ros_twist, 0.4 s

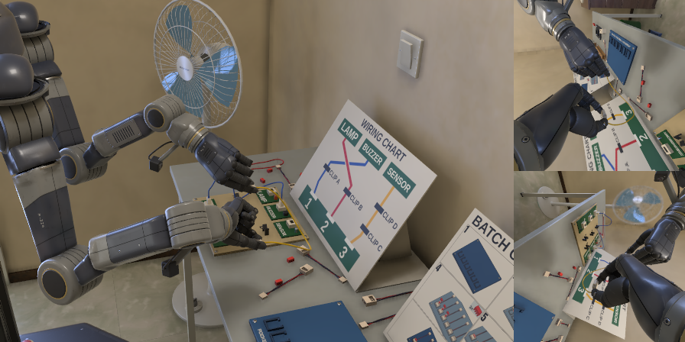R 491 -367 148, 79 -1 -62, 1 100 0, 3, tips 15 35 124, 15 60 126, 7 44 65, -10 43 58, -22 41 52. L 512 -243 201, 79 -1 -61, 1 100 0, 3, tips 16 -33 124, 16 -59 126, 6 -45 65, -10 -42 57, -22 -41 52. Base. Camera 210 -1249 814, 26 84 -48, 96 -30 1

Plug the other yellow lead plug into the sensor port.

right_twist: {linear: {x: -0.068, y: 0.071, z: -0.033}, angular: {x: 0.02, y: 0.14, z: 0.00}}
right_gripper: {position: 0.000}
right_thumb: {thumb_x: 0.000, thumb_y: 0.000, thumb_z: 0.000}
right_index: {index_x: 0.000, index_y: 0.000, index_z: 0.000}
right_middle: {middle_x: 0.000, middle_y: 0.000, middle_z: 0.000}
right_ring: {ring_x: 0.000, ring_y: 0.000, ring_z: 0.000}
right_little: {little_x: 0.000, little_y: 0.000, little_z: 0.000}
left_twist: {linear: {x: -0.028, y: 0.070, z: -0.014}, angular: {x: -0.01, y: -0.01, z: 0.00}}
left_gripper: {position: 0.000}
left_thumb: {thumb_x: 0.000, thumb_y: 0.000, thumb_z: 0.000}
left_index: {index_x: 0.000, index_y: 0.000, index_z: 0.000}
left_middle: {middle_x: 0.000, middle_y: 0.000, middle_z: 0.000}
left_ring: {ring_x: 0.000, ring_y: 0.000, ring_z: 0.000}
left_little: {little_x: 0.000, little_y: 0.000, little_z: 0.000}
cmd_vel: {linear: {x: 0.000, y: 0.000}, angular: {z: 0.000}}
